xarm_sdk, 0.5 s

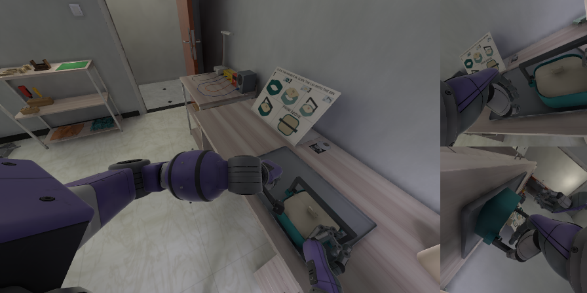R 398 -182 110, 77 -63 -4, 63 77 -3, 13, tips 15 34 125, 22 62 125, 3 61 123, -10 40 66. L 463 24 118, 12 -6 -99, -95 27 -13, 13, tips 15 -33 124, 24 -61 125, 6 -61 125, -10 -40 66. Base. Head 28 44. Camera 166 39 546, 64 34 -69, 47 -88 0
right.set_servo_cartesian([397.7, -181.7, 110.3, -142.0, 87.4, 178.8])
right.set_gripper_position(112)
right.move_thumb(15.4, 34.3, 125.1)
right.move_index(21.9, 62.4, 125.0)
right.move_middle(2.7, 61.4, 123.0)
right.move_ring(-10.2, 40.5, 66.3)
left.set_servo_cartesian([463.0, 24.3, 117.7, -172.6, -1.3, -106.1])
left.set_gripper_position(114)
left.move_thumb(14.8, -32.8, 124.1)
left.move_index(24.1, -60.6, 125.4)
left.move_middle(6.4, -60.7, 125.0)
left.move_ring(-9.8, -40.3, 66.1)
base.move(0.0, 0.0, 0.0)
head.move(28.1, 43.9)

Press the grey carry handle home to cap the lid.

right.set_servo_cartesian([379.6, -166.8, 114.1, -142.1, 87.5, 178.6])
right.set_gripper_position(300)
right.move_thumb(15.4, 22.3, 124.1)
right.move_index(22.9, 71.4, 125.0)
right.move_middle(6.4, 71.2, 125.3)
right.move_ring(-9.4, 39.9, 66.4)
left.set_servo_cartesian([462.7, 24.3, 117.6, -172.6, -1.3, -106.1])
left.set_gripper_position(118)
left.move_thumb(14.7, -33.0, 124.0)
left.move_index(24.0, -61.3, 125.3)
left.move_ring(-9.8, -40.6, 66.0)
